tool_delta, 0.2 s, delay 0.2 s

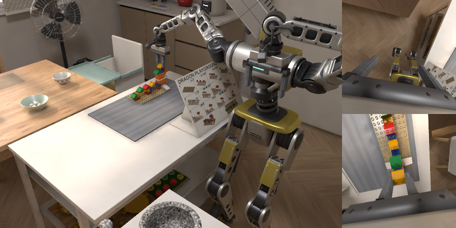R -70 760 1823, 0 100 0, -74 0 68, 30. L 295 478 943, 0 100 0, -72 0 69, 110. Base. Camera 924, -1 52 85, 100 1 0

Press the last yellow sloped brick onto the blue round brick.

R501500507500500500470 L500500500 B500500500
